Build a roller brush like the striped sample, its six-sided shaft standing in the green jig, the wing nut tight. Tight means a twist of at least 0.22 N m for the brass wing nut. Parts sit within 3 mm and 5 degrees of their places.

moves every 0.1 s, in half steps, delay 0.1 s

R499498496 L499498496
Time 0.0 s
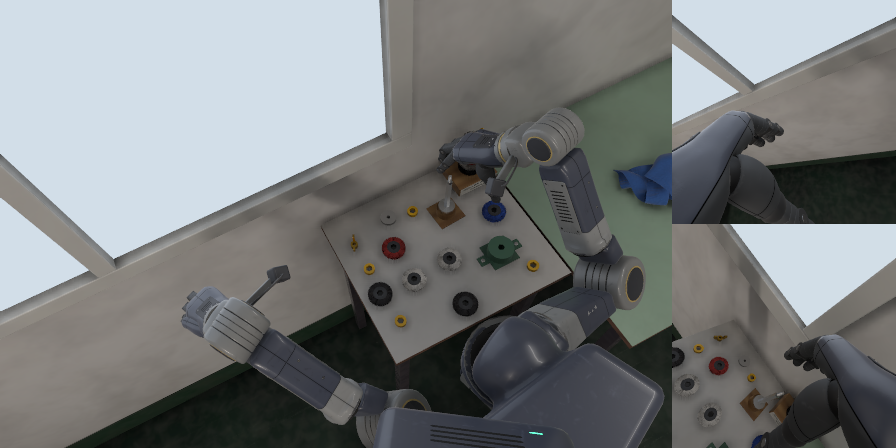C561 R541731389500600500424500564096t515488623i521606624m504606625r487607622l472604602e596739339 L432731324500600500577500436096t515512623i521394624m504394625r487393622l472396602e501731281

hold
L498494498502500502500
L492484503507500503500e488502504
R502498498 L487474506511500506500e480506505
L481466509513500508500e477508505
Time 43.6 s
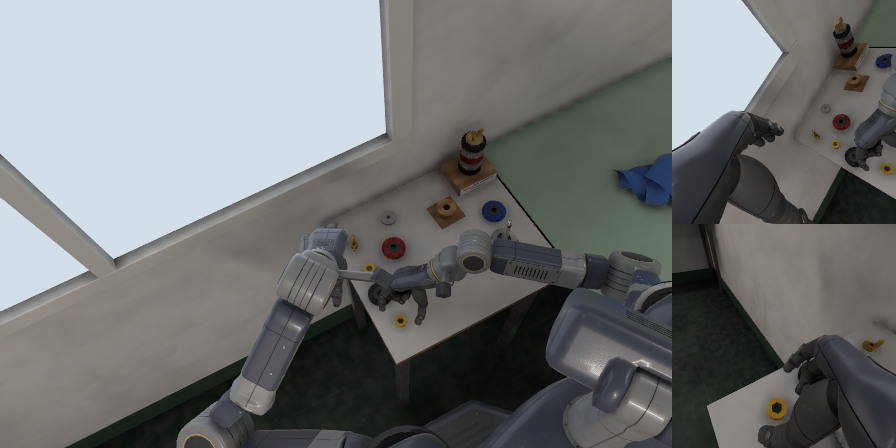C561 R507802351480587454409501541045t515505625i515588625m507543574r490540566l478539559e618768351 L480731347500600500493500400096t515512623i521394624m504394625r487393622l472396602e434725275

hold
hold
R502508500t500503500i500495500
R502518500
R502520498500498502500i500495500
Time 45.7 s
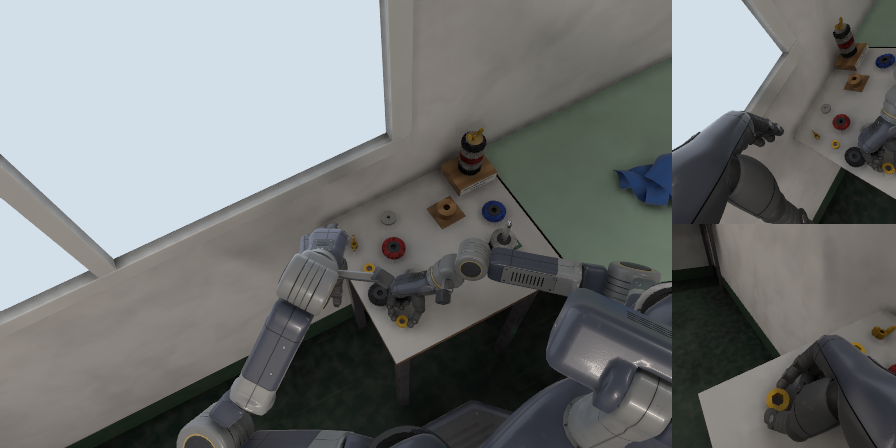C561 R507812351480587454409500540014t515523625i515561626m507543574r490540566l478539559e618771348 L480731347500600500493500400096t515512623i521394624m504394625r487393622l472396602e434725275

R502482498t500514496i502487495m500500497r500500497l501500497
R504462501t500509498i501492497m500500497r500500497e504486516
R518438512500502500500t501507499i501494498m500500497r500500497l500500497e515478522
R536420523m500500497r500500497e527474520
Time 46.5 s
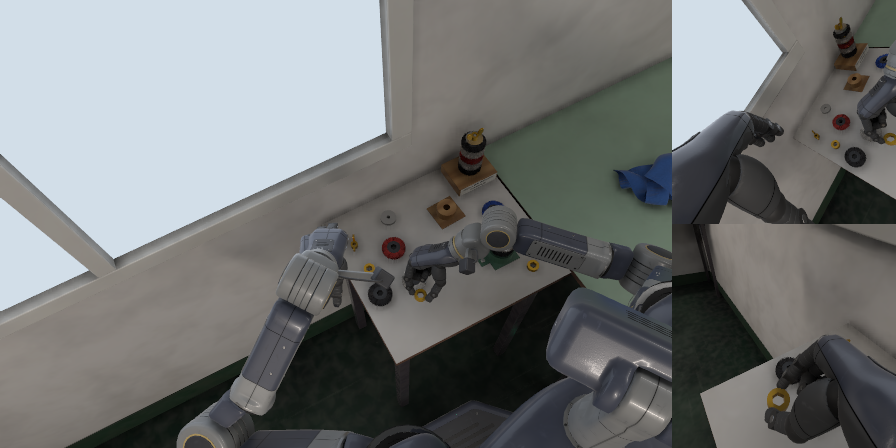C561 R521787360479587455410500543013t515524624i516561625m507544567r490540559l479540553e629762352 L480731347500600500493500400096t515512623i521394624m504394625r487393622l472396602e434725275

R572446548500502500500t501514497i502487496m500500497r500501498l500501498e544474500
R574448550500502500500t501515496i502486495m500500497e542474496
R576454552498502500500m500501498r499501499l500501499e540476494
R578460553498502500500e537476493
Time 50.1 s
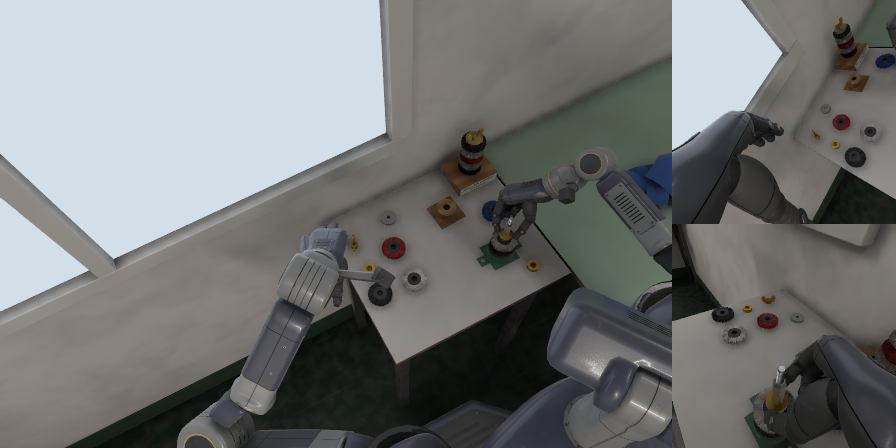C561 R567785393475587456413500549018t515521625i515563626m507545565r490542557l479541552e647756343 L480731347500600500493500400096t515512623i521394624m504394625r487393622l472396602e434725275

R478404501500516500500t500487500i500518500m500501503r500500503l500500503e510462527
R466408501500518500500t500481500i500523500m499499506r500500504l500499503e503462534
R450414501500520500500t500486500i500517500m499499506r500498506
R437422501500520500500t500494499i500509499r500498504l500500502
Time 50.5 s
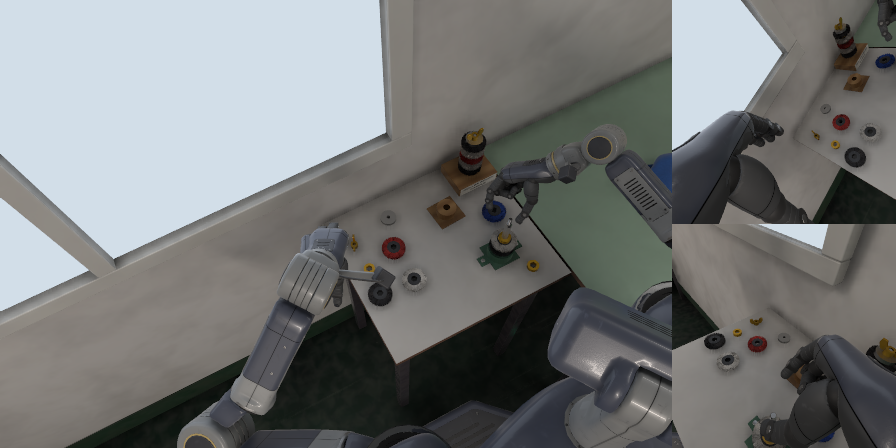C561 R563767394471587459418500558041t515508625i515582626m507545569r490542561l479540555e649750348 L480731347500600500493500400096t515512623i521394624m504394625r487393622l472396602e434725275

R425438501500518500500m500500503r500499503l500500502
R415454502500518502500t500501500
R407474499500520502500r500500501l500500502e456468549
R403494500500520500500
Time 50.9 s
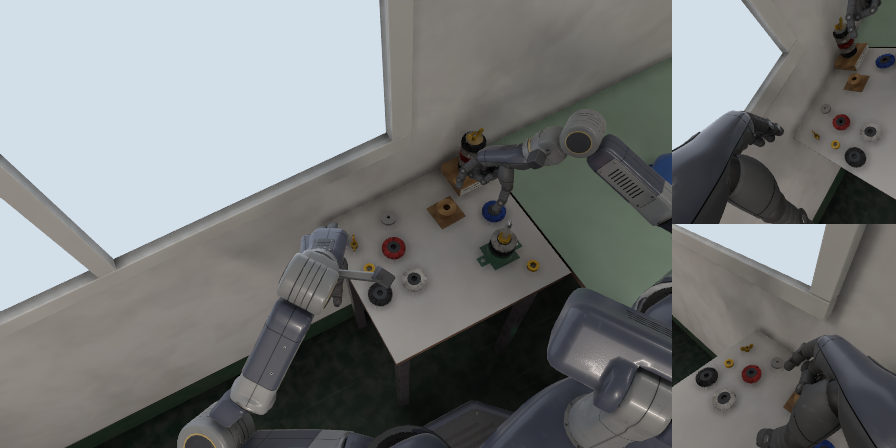C561 R544752395465587465429500570050t515502624i515591625m506544574r490540565l478540557e641740361 L480731347500600500493500400096t515512623i521394624m504394625r487393622l472396602e434725275

R405516500500520500500
R411534499500520502500
R421554497500520502500l501499501
R429568498500520500500e451522511
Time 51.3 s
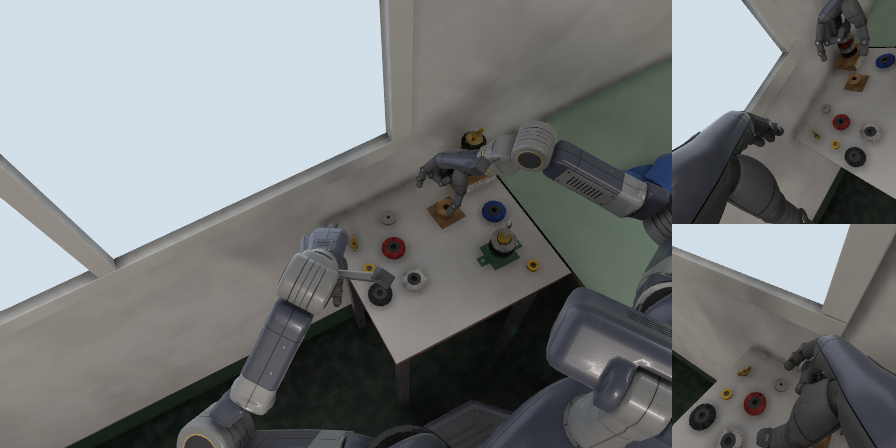C561 R523757396460587470440500580050t515502625i515591625m506544574r490540566l478540559e628741368 L480731347500600500493500400096t515512623i521394624m504394625r487393622l472396602e434725275

R441578498500520500500e456528504
R453586499502520500500e463540493
R463594497502520500500e467550482
R473596498500520500500e470552476
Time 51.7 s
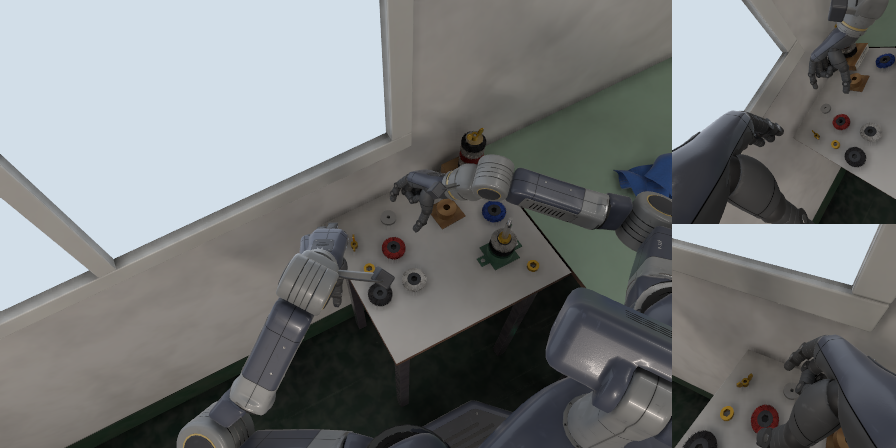C561 R510775397456587476452500588050t515502625i515591625m506544574r490540566l479539559e620749367 L480731347500600500493500400096t515512623i521394624m504394625r487393622l472396602e434725275

R481598497500520500500e476554471
R488596498502518500500e481554466
R495578497502514500500e486544470
R499556496500512500500e490532475
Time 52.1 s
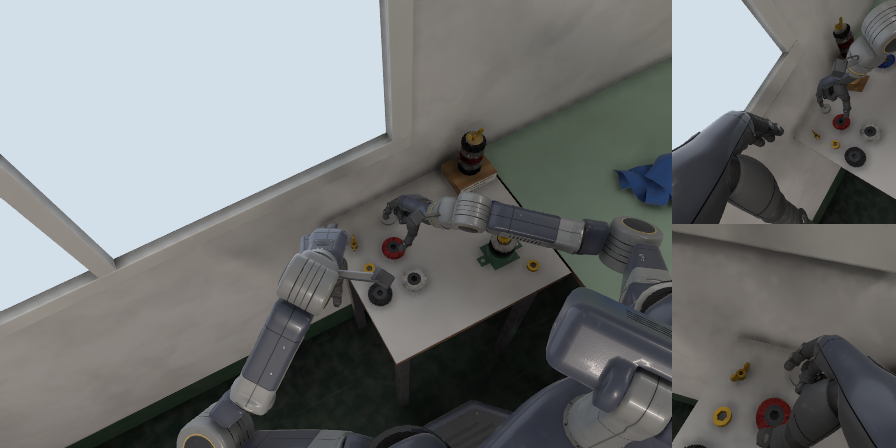C561 R506796397454587482465500594050t515502625i515591625m506544574r490540566l479539559e615760361 L480731347500600500493500400096t515512623i521394624m504394625r487393622l472396602e434725275

R502530498e494518487
Re497504496
hold
hold
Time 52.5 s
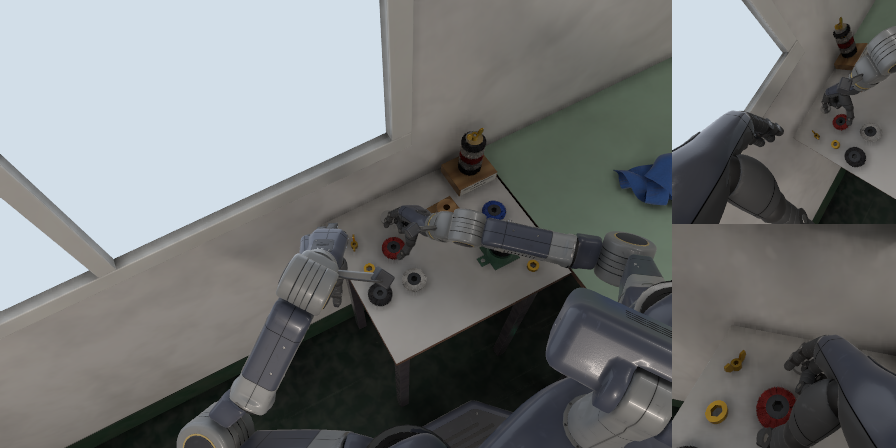C561 R505802396453587484469500595050t515502625i515591625m506544574r490540566l479539559e615762359 L480731347500600500493500400096t515512623i521394624m504394625r487393622l472396602e434725275

R500526500t500504500i500494500
R500550502
R502546500t500504500i500494500
R502530498t500504500i500494500
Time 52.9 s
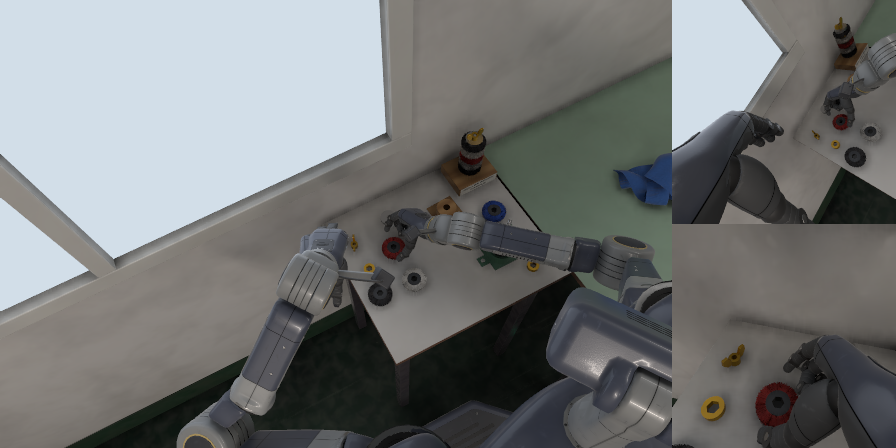C561 R505809397453587484469500595044t515506625i515586625m506544574r490540566l479539559e614765356 L480731347500600500493500400096t515512623i521394624m504394625r487393622l472396602e434725275

R502514498t500504500i500494500
R502504498t500504500i500494500
Rt500503500i500495500
Rt500501500i500498500
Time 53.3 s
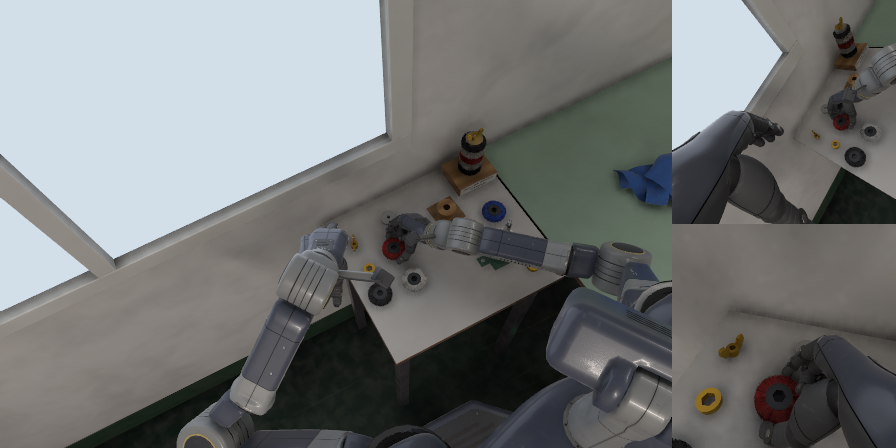C561 R505812397453587484469500595038t515509625i515579625m506544574r490540566l479539559e614766355 L480731347500600500493500400096t515512623i521394624m504394625r487393622l472396602e434725275

Rt500507500i500493500m500500499r500500499l500500499
Rt500513499i501488499m500500497r500500497l500500497
Rt500515499i501487498
Rt501516499i502485498m500500497r500500497l501500497
R502496500i501485498m500500497r500500497
R502480500m500500497l501501498e503490510
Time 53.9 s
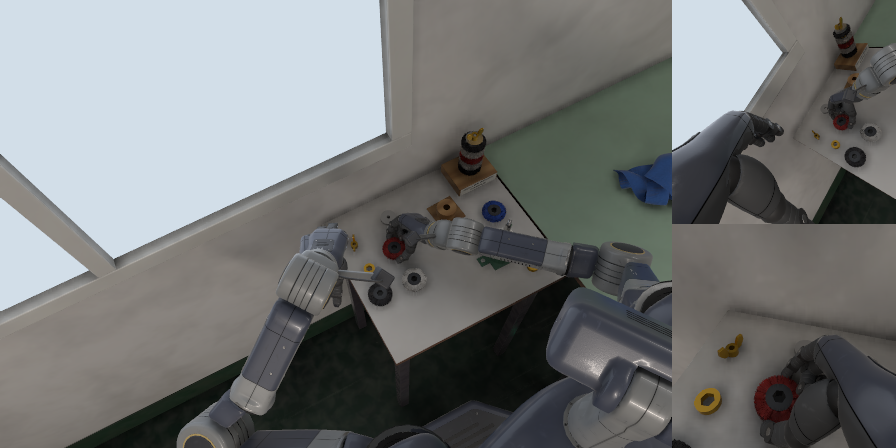C561 R505812397453587484469500595036t515510625i515578625m506544571r490540563l479539556e614766355 L480731347500600500493500400096t515512623i521394624m504394625r487393622l472396602e434725275

R502460500t501516498m500500497r500500497l500500498e507482517
R508434497500494500500e514470526
R516412498500488500500m500500497r499501497l500500498e525458531
R528404498500484500500e535452529
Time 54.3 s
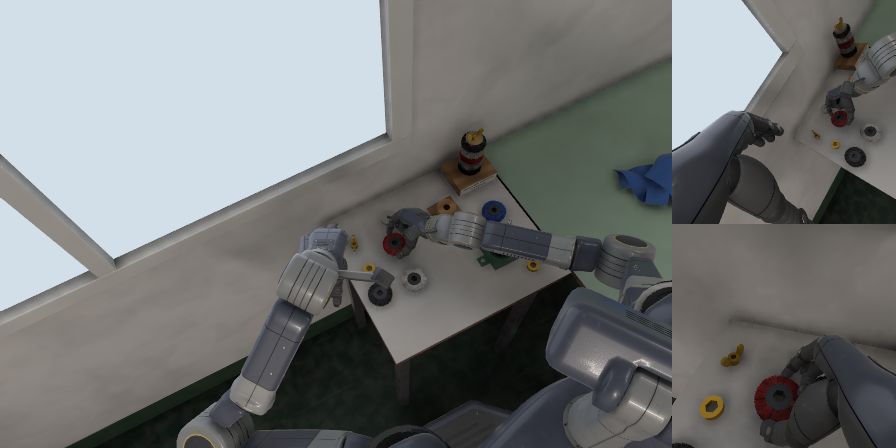C561 R507801397453587483466500594035t515511624i515578625m506544567r491540559l479539553e617759360 L480731347500600500493500400096t515512623i521394624m504394625r487393622l472396602e434725275

R540408496500484500500m500500497l500501499e544452524
R554416496500484500500e553454515
R564424495500484500500m500501498r500501499l500501499e561458503
R574434493500484500500e566464493
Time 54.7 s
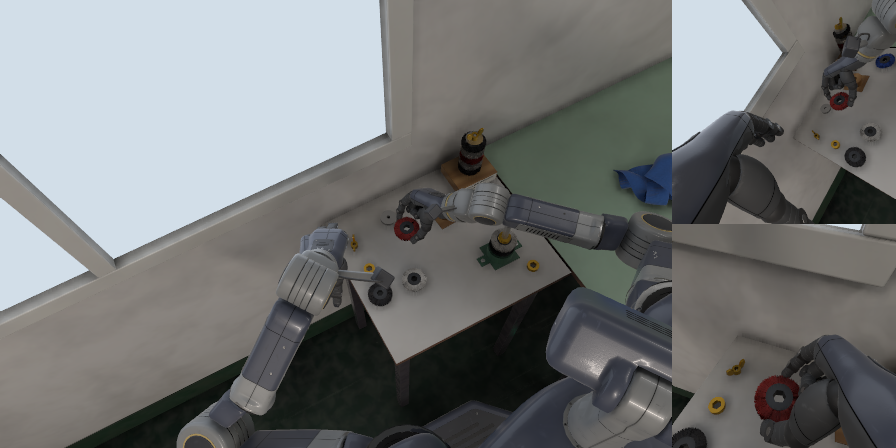C561 R516781396456587478455500589035t515511624i515578625m506544564r490541557l479540552e629749363 L480731347500600500493500400096t515512623i521394624m504394625r487393622l472396602e434725275

R582442494498484500500e572472480
R590454495498484500500r500501499l500501499e570476470
R594464495500484500500e569484460
R596474492500484500500e564492452
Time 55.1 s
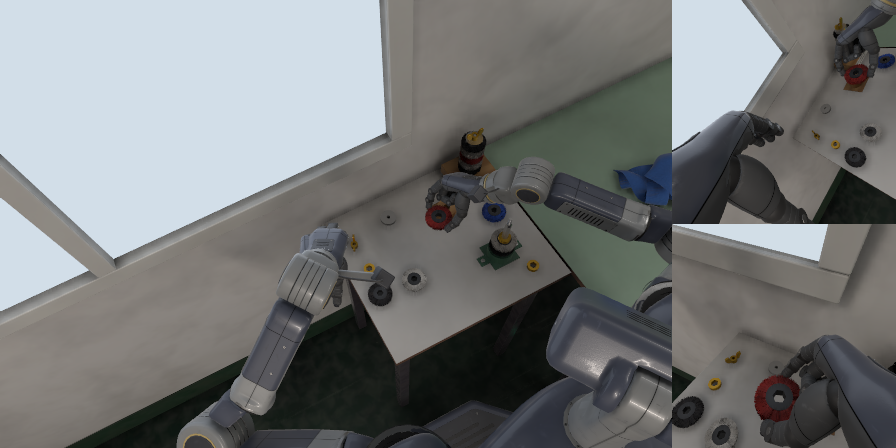C561 R535770394459587473445500583036t515511624i515578625m506545563r490542556l478541551e644744356 L480731347500600500493500400096t515512623i521394624m504394625r487393622l472396602e434725275

R598484492498484500500e555498448
R598492494498484500500e550504442
R596498494500484500500e540506444
R580502495500486500500e528508456
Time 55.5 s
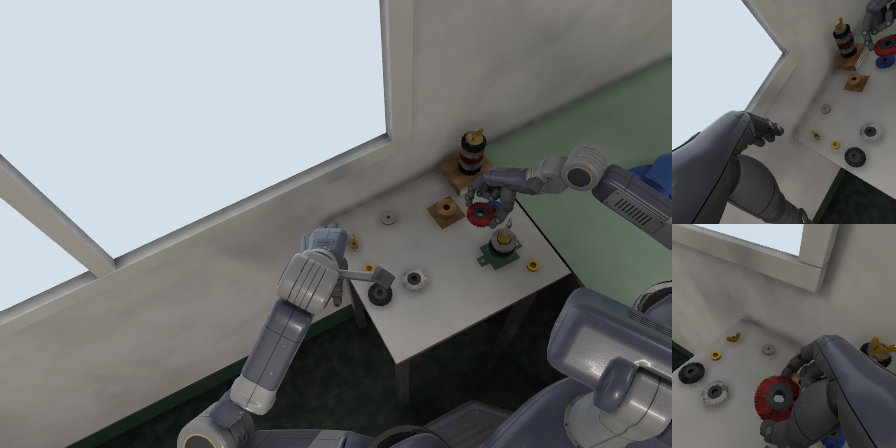C561 R557767392462587468435500576036t515511624i515578625m506545563r490542556l478542551e656745343 L480731347500600500493500400096t515512623i521394624m504394625r487393622l472396602e434725275

R558504496500490500500e518506469
R530504498
hold
hold
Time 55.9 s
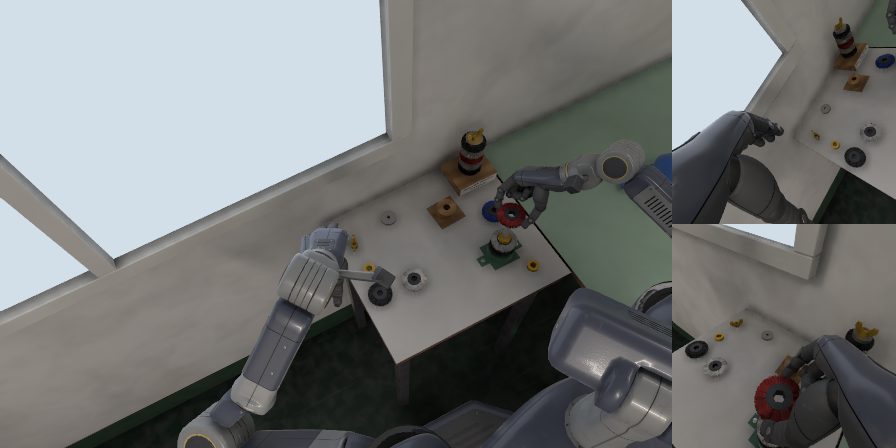C561 R567768392463587466431499572036t515511624i515578625m506545563r490542556l478542551e658746338 L480731347500600500493500400096t515512623i521394624m504394625r487393622l472396602e434725275

R500498498
R500500498
R499516496
R501534496
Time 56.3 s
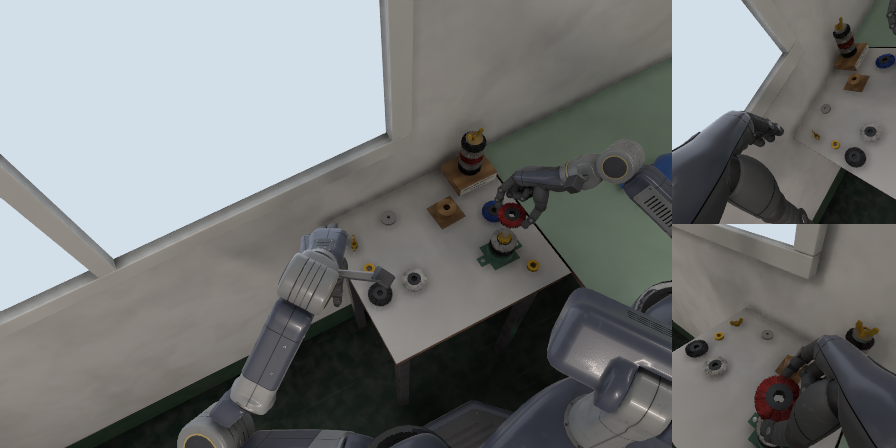C561 R567768392464587466431500572036t515511624i515578625m506545563r490542556l478542551e658746338 L480731347500600500493500400096t515512623i521394624m504394625r487393622l472396602e434725275

R501540496
R500544498t500515498i502484497r500501500
R500554498e492520489
R500560498
